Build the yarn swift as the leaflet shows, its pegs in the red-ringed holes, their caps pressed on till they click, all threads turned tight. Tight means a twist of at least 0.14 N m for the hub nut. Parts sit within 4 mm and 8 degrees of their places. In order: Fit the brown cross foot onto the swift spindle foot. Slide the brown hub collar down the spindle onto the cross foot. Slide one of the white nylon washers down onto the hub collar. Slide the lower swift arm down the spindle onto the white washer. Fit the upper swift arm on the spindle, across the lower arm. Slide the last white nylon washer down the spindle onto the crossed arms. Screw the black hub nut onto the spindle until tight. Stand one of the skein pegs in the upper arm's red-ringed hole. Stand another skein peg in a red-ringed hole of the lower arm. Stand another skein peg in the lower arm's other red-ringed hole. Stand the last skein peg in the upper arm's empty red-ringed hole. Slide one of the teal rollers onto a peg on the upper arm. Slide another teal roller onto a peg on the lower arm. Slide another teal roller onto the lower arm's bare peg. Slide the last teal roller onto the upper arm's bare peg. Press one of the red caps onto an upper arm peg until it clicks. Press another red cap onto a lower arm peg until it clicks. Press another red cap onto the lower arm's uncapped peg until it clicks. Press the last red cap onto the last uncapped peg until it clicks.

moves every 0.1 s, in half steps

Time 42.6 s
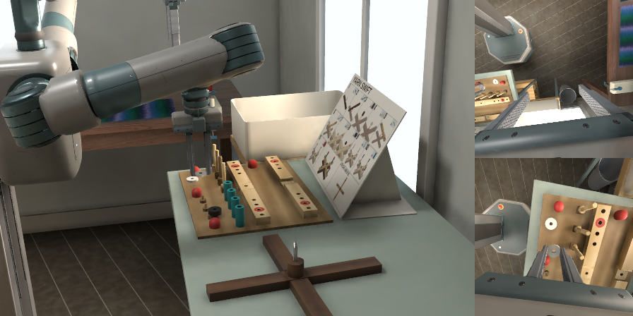C521 R468654642501600500598500519032e495559568 L444586755500600500482500598128e360532758

R532410419e498444402
R542434393e501460377
R550456379e500476364
R552472370e495488360
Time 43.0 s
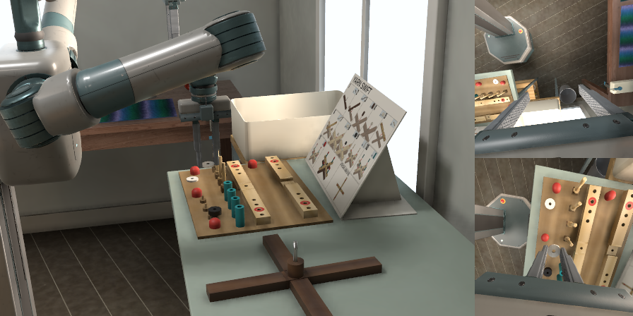C521 R475644626500600500598500519032e494551550 L444585755500600500482500598128e360532758

R554478369e490496355
R553482368e483500355
R553482368e475502357
R555480367e467504360
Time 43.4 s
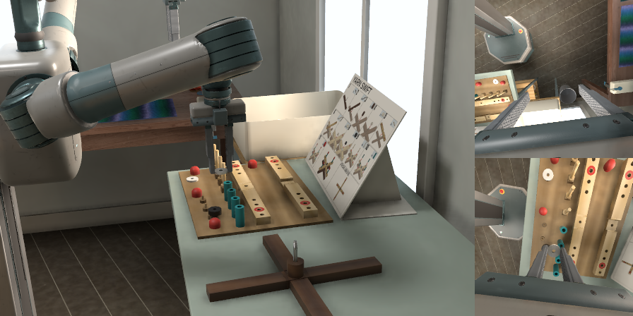C521 R484641605500600500598500519032e492550526 L444585755500600500482500598128e359532758

R553480368e461508365
R555480367e455512367
R553482368e449514372
R555480367e444514380
